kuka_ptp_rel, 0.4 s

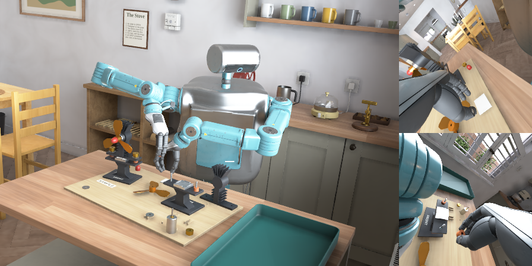R joints 143 58 -119 124 86 -55 42, 499 -200 192, 0 0 -100, 90 43 0, 8, tips 15 35 125, 22 60 126, 4 56 125. L joints 92 -6 -85 89 89 -60 -18, 354 -192 71, 1 0 -100, 33 94 0, 27, tips 15 -26 124, 22 -68 126, 4 -68 126. Torso joints 200. Base. Camera 1917 53 707, -95 -8 -29, -10 99 7

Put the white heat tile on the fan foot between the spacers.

R: PTP_REL {A1 0.05, A2 0.05, A3 0.01, A4 0.06, A5 0.01, A6 -0.03, A7 0.01}
R: GRIP(0.0)
L: PTP_REL {A1 0.36, A2 -0.88, A3 -1.50, A4 -0.60, A5 1.84, A6 0.97, A7 -2.57}
L: GRIP(27.6)
